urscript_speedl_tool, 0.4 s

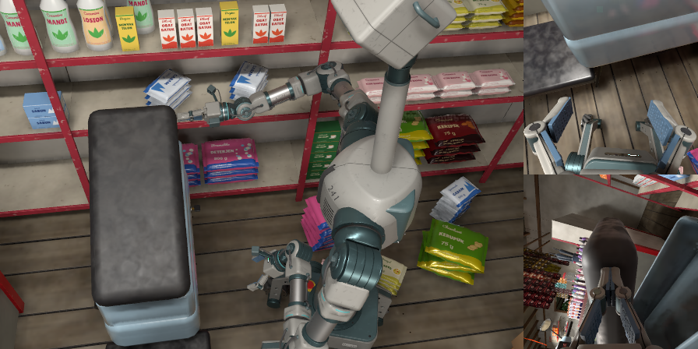R -214 1303 1246, -98 2 -21, -5 95 31, 0. L 40 1580 808, -63 77 5, 13 4 99, 96. Base. Camera 2192, 4 79 61, 100 -5 0

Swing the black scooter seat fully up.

speedl(in_tool([-0.029, -0.223, 0.004, 0.04, -0.14, -0.38]), a=5) # right
rq_move(255) # right
speedl(in_tool([0.000, 0.000, 0.000, 0.00, 0.00, 0.00]), a=5) # left
rq_move(0) # left
set_base([0.000, 0.000, 0.000])
